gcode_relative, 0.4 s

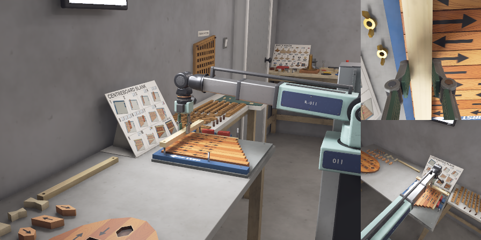R 18 -725 948, 0 0 -100, 1 100 0, 27. Base. Camera 1554 -31 1440, -88 -41 -26, -42 91 0

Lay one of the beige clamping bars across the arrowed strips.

G91 G1 X0.0 Y-0.1 Z-10.4 A0.0 B0.0 C0.0 S17.5
